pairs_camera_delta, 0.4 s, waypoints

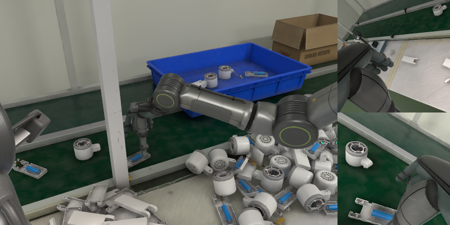R -108 96 1010, -16 91 39, -54 -41 74, 81, tips 18 -12 147, 18 122 148, 7 52 89, -11 48 79, -26 46 71. L -242 186 348, 2 87 49, 94 14 -30, 114, tips 18 13 147, 25 -124 148, 5 -125 149, -15 -125 145, -33 -123 122. Camera 630, -2 -87 -49

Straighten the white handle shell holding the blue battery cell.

R: position x=+3 y=+5 z=-2 rotation rx=+0.1 ry=-1.3 rz=-1.7 grip=-10 thumb thumb_x=+0 thumb_y=+6 thumb_z=+1 index index_x=+0 index_y=-6 index_z=+1 middle middle_x=+0 middle_y=+0 middle_z=+0 ring ring_x=-1 ring_y=+0 ring_z=+0 little little_x=+0 little_y=+0 little_z=+0 | L: position x=+0 y=+0 z=+0 rotation rx=+0.0 ry=+0.0 rz=+0.1
